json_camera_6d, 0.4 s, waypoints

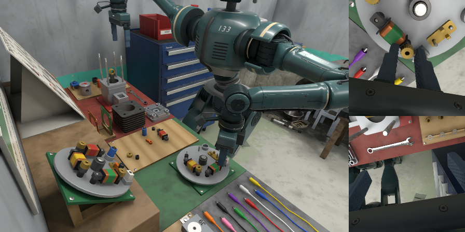R -241 -338 988, -5 84 54, -62 -46 64, 110. L 146 131 671, -6 84 54, 32 -50 81, 24. Base. Camera 525, 5 -84 -54
{"right": {"position": [-0.241, -0.338, 0.988], "rotation": [-0.785, 0.300, -0.542, -0.617, -0.456, 0.642], "gripper": 0.110}, "left": {"position": [0.146, 0.131, 0.671], "rotation": [-0.946, -0.218, 0.240, 0.319, -0.497, 0.807], "gripper": 0.024}, "base": [0.000, 0.000, 0.000]}

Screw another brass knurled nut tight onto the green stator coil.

{"right": {"position": [-0.241, -0.338, 0.987], "rotation": [-0.785, 0.300, -0.542, -0.617, -0.455, 0.642], "gripper": 0.110}, "left": {"position": [0.146, 0.130, 0.671], "rotation": [-0.710, -0.415, 0.569, 0.702, -0.351, 0.620], "gripper": 0.000}, "base": [0.000, 0.000, 0.000]}
